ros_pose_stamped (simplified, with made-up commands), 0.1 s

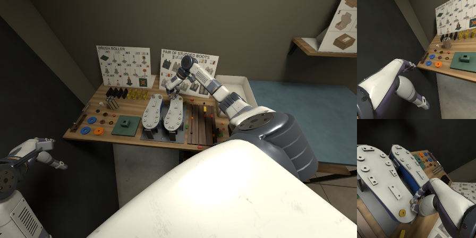R 564 -380 132, -2 -1 -100, 39 92 -2, 3, tips 15 33 124, 16 59 126, 7 44 72, -10 40 64, -21 40 57. L 497 197 253, 18 -9 -98, -98 -8 -18, 96, tips 15 12 123, 21 -106 124, 4 -106 125, -13 -107 122, -28 -104 102. Base. Head -40 54. Camera 106 -46 672, 45 -37 -81, -64 -77 0
right_pose: {position: {x: 0.5640, y: -0.3804, z: 0.1318}, orientation: {x: -0.197, y: -0.980, z: 0.007, w: 0.007}}
right_gripper: {position: 0.0031}
right_thumb: {thumb_x: 0.0145, thumb_y: 0.0330, thumb_z: 0.1240}
right_index: {index_x: 0.0164, index_y: 0.0586, index_z: 0.1256}
right_middle: {middle_x: 0.0065, middle_y: 0.0436, middle_z: 0.0719}
right_ring: {ring_x: -0.0097, ring_y: 0.0400, ring_z: 0.0639}
right_little: {little_x: -0.0211, little_y: 0.0396, little_z: 0.0573}
left_pose: {position: {x: 0.4968, y: 0.1975, z: 0.2529}, orientation: {x: -0.729, y: 0.676, z: -0.100, w: 0.028}}
left_gripper: {position: 0.0960}
left_thumb: {thumb_x: 0.0151, thumb_y: 0.0120, thumb_z: 0.1231}
left_index: {index_x: 0.0211, index_y: -0.1057, index_z: 0.1242}
left_middle: {middle_x: 0.0040, middle_y: -0.1062, middle_z: 0.1253}
left_ring: {ring_x: -0.0125, ring_y: -0.1069, ring_z: 0.1215}
left_little: {little_x: -0.0281, little_y: -0.1044, little_z: 0.1022}
base: {forward: 0.0000, left: 0.0000, turn_left: 0.000}
head: {pan: -0.689, tilt: 0.948}

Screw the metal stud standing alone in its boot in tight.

right_pose: {position: {x: 0.5636, y: -0.3807, z: 0.1318}, orientation: {x: -0.449, y: -0.894, z: 0.002, w: 0.002}}
right_gripper: {position: 0.0000}
right_thumb: {thumb_x: 0.0159, thumb_y: 0.0436, thumb_z: 0.1206}
right_index: {index_x: 0.0174, index_y: 0.0466, index_z: 0.1218}
right_middle: {middle_x: 0.0065, middle_y: 0.0436, middle_z: 0.0690}
right_ring: {ring_x: -0.0097, ring_y: 0.0399, ring_z: 0.0610}
right_little: {little_x: -0.0208, little_y: 0.0395, little_z: 0.0562}
left_pose: {position: {x: 0.4967, y: 0.1975, z: 0.2529}, orientation: {x: -0.730, y: 0.676, z: -0.100, w: 0.028}}
base: {forward: -0.0001, left: 0.0000, turn_left: 0.000}
